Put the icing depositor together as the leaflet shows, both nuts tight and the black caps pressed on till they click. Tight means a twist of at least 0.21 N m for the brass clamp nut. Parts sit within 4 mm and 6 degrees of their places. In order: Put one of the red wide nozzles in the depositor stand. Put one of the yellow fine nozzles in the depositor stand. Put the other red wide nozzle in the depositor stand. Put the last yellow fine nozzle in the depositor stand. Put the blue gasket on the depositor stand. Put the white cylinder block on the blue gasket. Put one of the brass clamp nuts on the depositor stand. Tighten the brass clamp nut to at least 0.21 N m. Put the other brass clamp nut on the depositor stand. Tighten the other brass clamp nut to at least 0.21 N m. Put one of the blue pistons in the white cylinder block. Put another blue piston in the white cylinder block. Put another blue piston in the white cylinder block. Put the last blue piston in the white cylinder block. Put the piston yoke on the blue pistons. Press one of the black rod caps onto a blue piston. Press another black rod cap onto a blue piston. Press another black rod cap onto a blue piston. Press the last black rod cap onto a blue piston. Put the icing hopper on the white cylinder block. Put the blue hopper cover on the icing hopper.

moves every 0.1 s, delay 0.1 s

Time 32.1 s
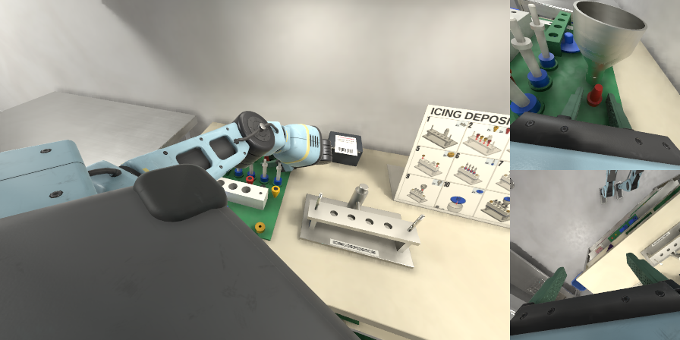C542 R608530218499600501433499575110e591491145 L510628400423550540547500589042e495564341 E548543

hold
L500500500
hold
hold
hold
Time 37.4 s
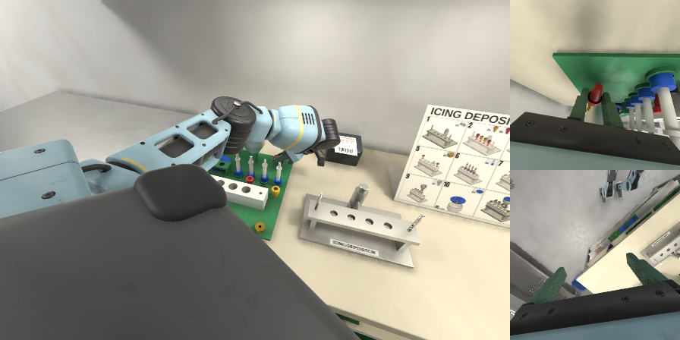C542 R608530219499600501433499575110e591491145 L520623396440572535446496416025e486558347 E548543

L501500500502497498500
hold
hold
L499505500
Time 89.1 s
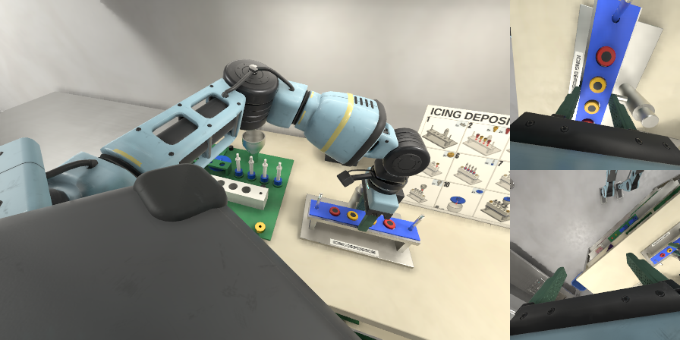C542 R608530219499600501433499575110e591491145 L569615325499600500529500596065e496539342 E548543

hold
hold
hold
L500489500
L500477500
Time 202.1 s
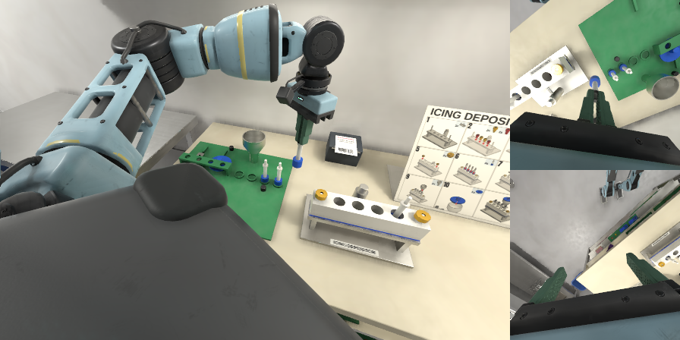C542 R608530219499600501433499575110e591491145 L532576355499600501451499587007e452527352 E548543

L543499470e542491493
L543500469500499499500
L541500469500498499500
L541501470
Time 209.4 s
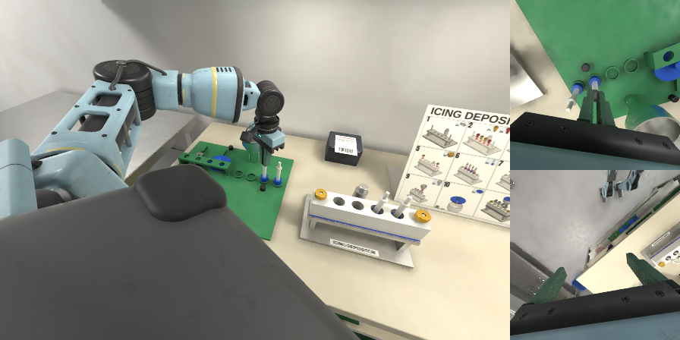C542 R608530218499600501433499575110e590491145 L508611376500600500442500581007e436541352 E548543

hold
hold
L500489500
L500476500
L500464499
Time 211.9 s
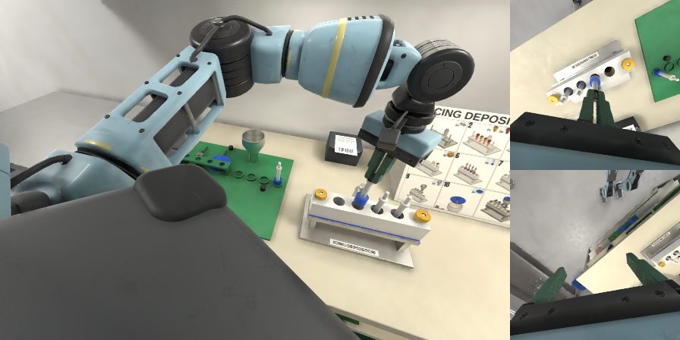C542 R608530218499600501433499575110e590491145 L564579327500600500445499584007e487524343 E548543

hold
L500504500
L500508500
L500508500
L500506500
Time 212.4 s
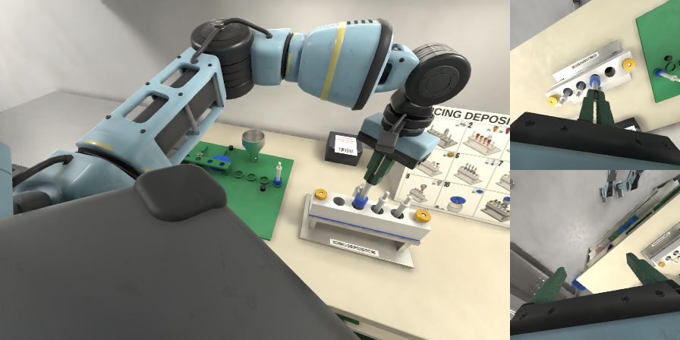C542 R608530218499600501433499575110e590491145 L564581327500600500445500584007e488525344 E548543

L500507500e500500500
L499509500
L500512500
L500516500
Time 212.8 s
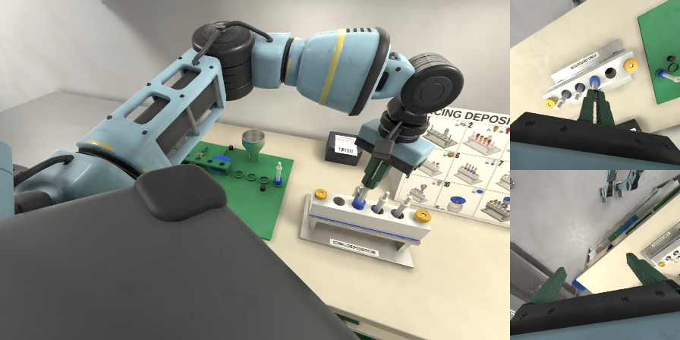C542 R608530218499600501433499575110e590491145 L563585327500600501445500584007e488527344 E548543

L500517500
L500514501
L500508500
hold
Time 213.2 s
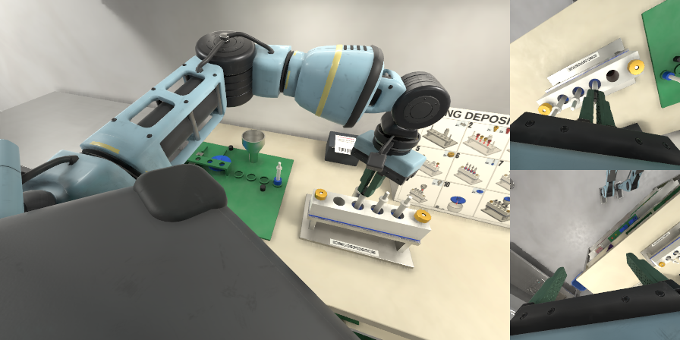C542 R608530218499600501433499575110e590491145 L563591327500600500445500584007e488529344 E548543

hold
L500501500500500500514
L500501500500500500513
hold
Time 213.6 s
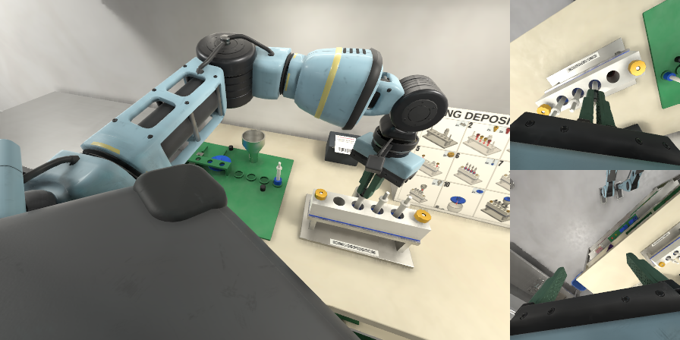C542 R608530218499600501433499575110e590491145 L563592327500600500445500584012e488530345 E548543

hold
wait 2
L500488500
L499477501
L494472506e491486500
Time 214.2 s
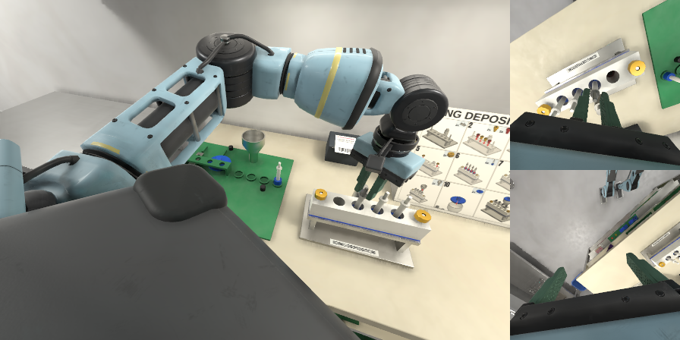C542 R608530218499600501433499575110e590491145 L563590327500600500445499584020e488529344 E548543

L486475514500500500504e484486503
L475488525e473494509
L466505534500499501500e465505514
L464512538e462510514
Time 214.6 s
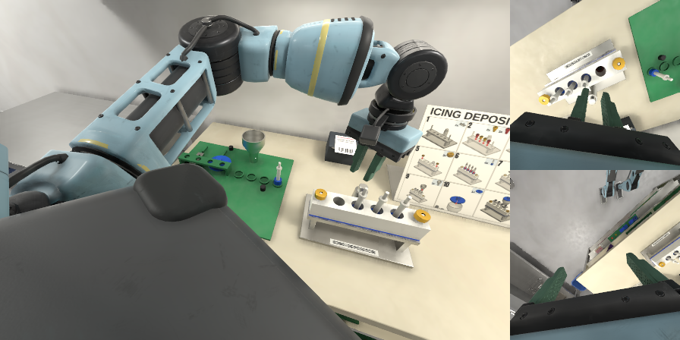C542 R608530219499600501433499575110e591491145 L557581334500600501445499584024e480525347 E548543

L464514537500499500500e462511512
L465514536500499500500e462510509
L464517536500499500500e465512507
L465517536500499500500e466511505
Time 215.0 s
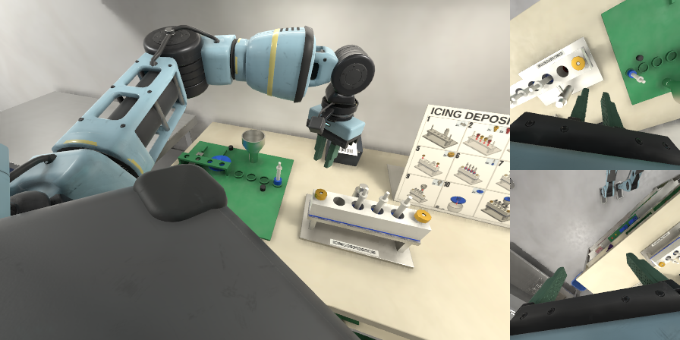C542 R608530218499600501433499575110e591491145 L541587350500600500444500583024e463529352 E548543

L465519536e468511503
L469519533500499500500
L472519529
L480519520500499501500
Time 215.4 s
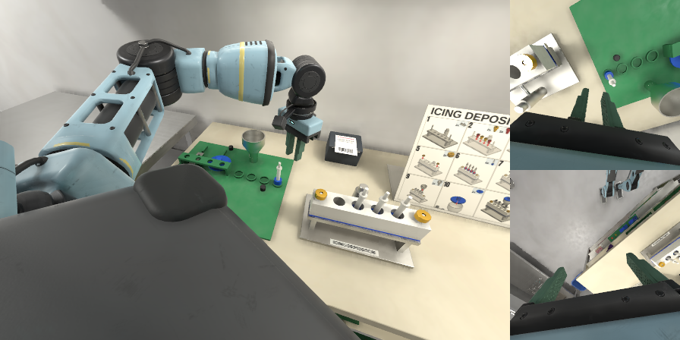C542 R608530219499600501433499575110e591491145 L525596367500600500443500582024e447536353 E548543

L489515512
L495509506
hold
hold
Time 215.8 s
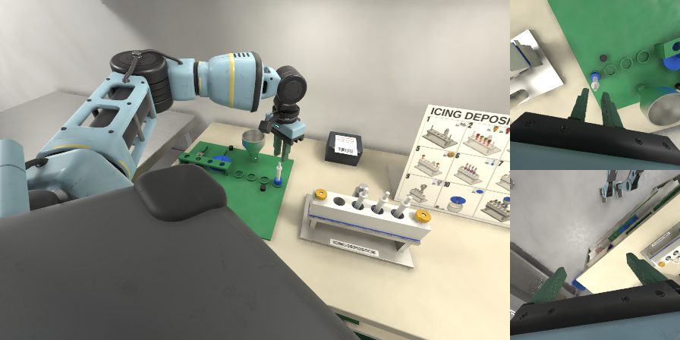C542 R608530218499600501433499575110e591491145 L520601372500600500442500582024e445538353 E548543

hold
L500506500
L500513500
L500516500
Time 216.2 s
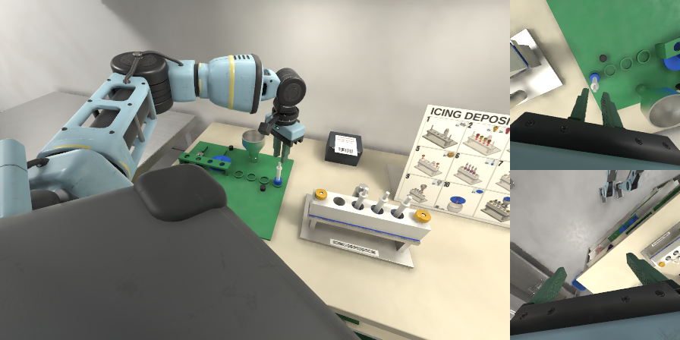C542 R608530219499600501433499575110e591491145 L520603372499600500442500582024e445538353 E548543

L501515500
L500514500
L500512500
hold
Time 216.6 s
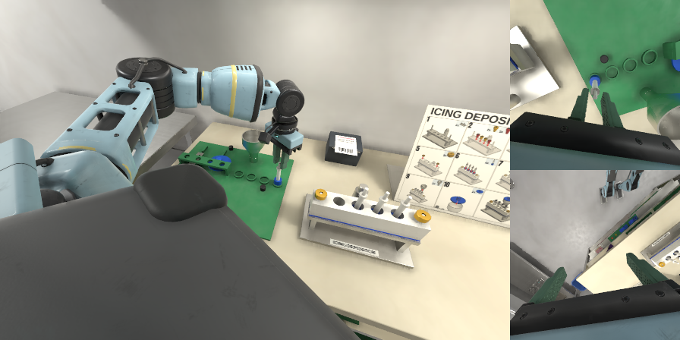C542 R608530219499600501433499575110e591491145 L520610372500600500442500582024e446541354 E548543

L500502500
hold
L500500500500500500476
hold
hold
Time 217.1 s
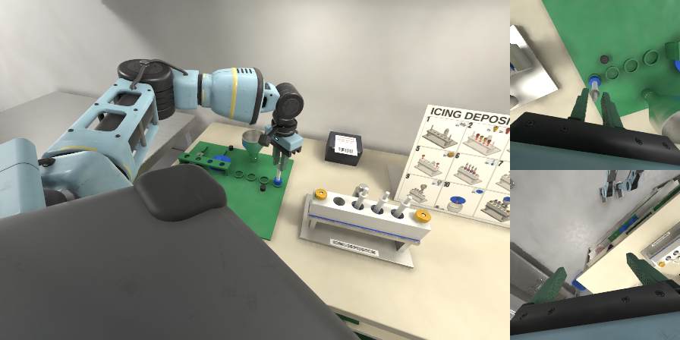C542 R608530219499600501433499575110e591491145 L520611372499600500442500582018e446541354 E548543

hold
hold
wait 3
L500490499
L500479499e498489499
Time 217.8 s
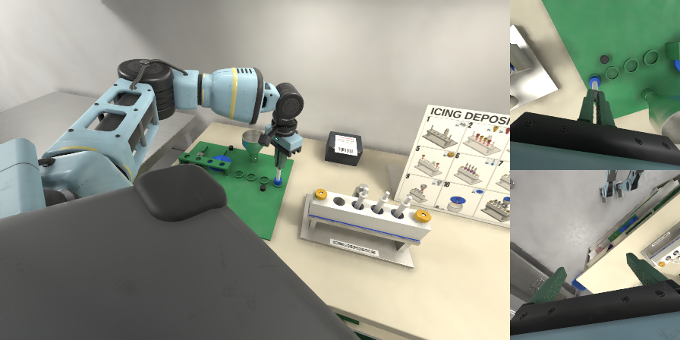C542 R608530219499600501433499575110e591491145 L520610372499600500442500582007e446541354 E548543

L500469500
L501463499
L504459495
L509458489500500500500
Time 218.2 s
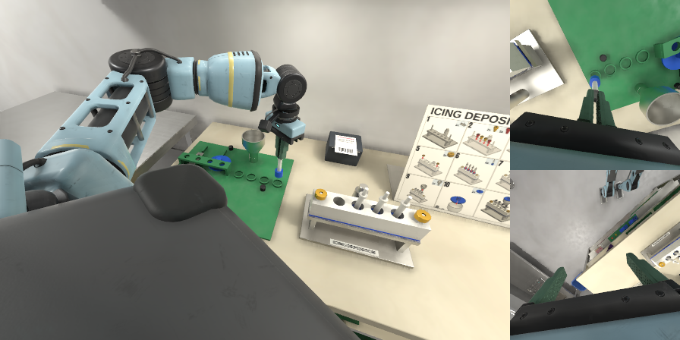C542 R608530218499600501433499575110e590491145 L520598372500600500442500582007e445536353 E548543

L516464479e512483498
L523471471500501500500e520483498
L527478467e523486498
L528483465500501500500e526487497
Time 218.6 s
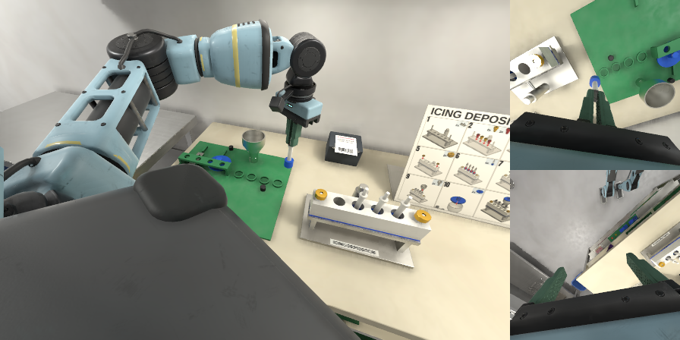C542 R608530218499600501433499575110e591491145 L527582363500600501443499582007e450529352 E548543

L528486464e527489496
L529487463500501500500e530488494
L530492463499502500500e531489493
L530495464
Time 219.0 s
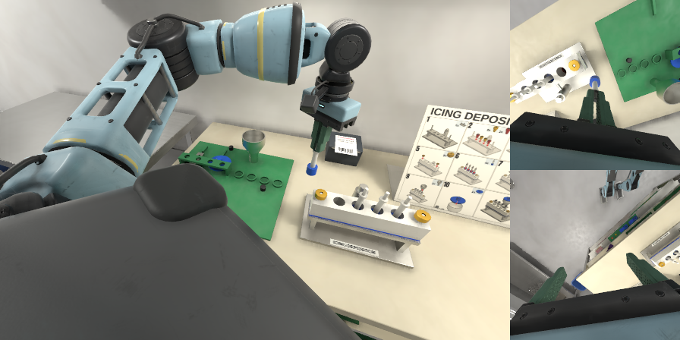C542 R608530219499600501433499575110e591491145 L540576347499600501444499583007e463524351 E548543

L527501467
L522507472500501500500
L514513482
L507514492
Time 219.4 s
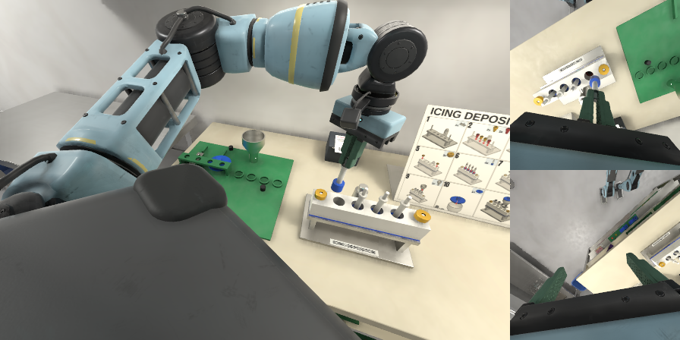C542 R608530219499600501433499575110e590491145 L551576333499600500445499584007e475522347 E548543

L502509498
hold
hold
hold
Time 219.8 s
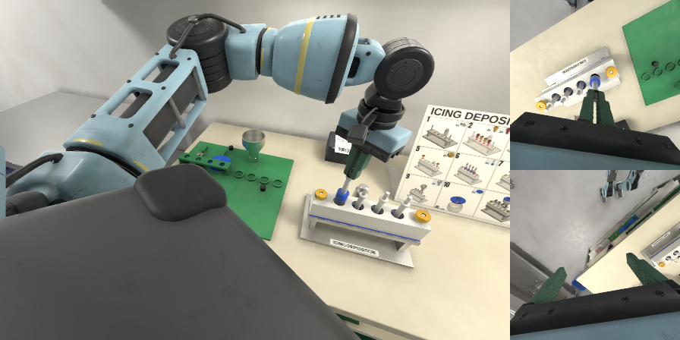C542 R608530219499600501433499575110e591491145 L553580330499600500445499584007e478524347 E548543

L500504500
L500508500
L499508500
L500506500
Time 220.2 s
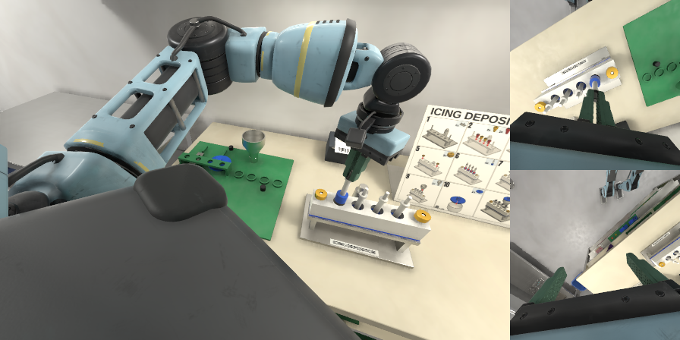C542 R608530219499600501433499575110e591491145 L553582330499600500446499584007e477525347 E548543

L500507500
L500508500
L500512500
L500516501e500504501
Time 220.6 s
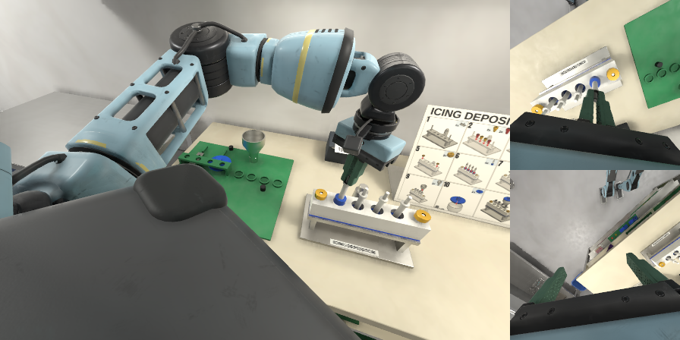C542 R608530219499600501433499575110e591491145 L553585330499600500446499584007e478526348 E548543

L500517501
L500514500
L500508499
L500502500
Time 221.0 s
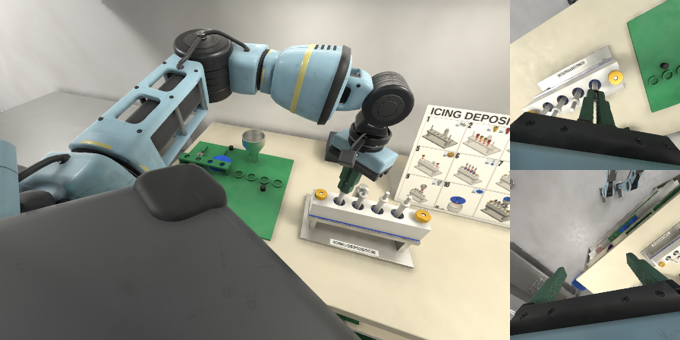C542 R608530219499600501433499575110e591491145 L553592330499600500445499584007e478529348 E548543

hold
hold
L500500500500500500514
L500500500500500500513
hold
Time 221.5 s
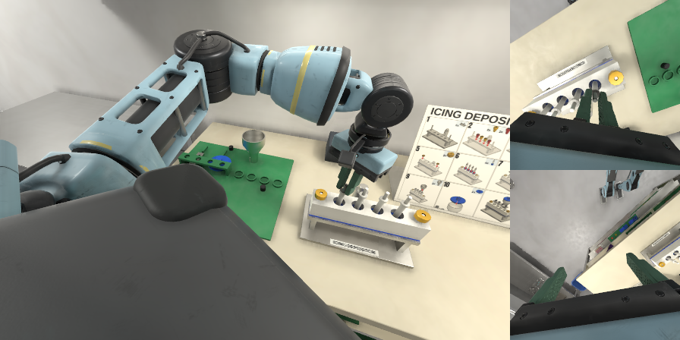C542 R608530219499600501433499575110e591491145 L553592330499600500445500584020e478529348 E548543

hold
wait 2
L500489500
L499478500
L493472503500499500500
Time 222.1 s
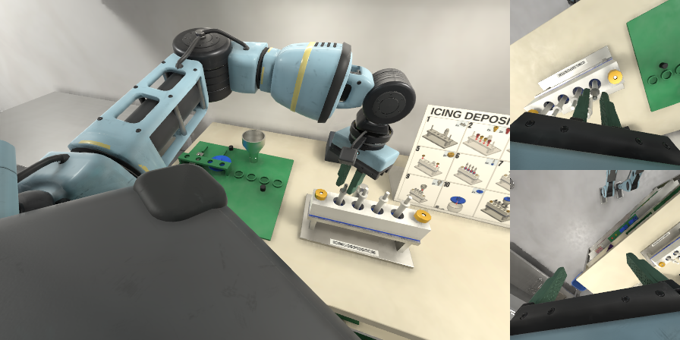C542 R608530219499600501433499575110e591491145 L553589330499600500446500584020e478528348 E548543

L485474507500497500503
L471483515500495500500e470491505
L459496521500493500500
L454503524500492500500
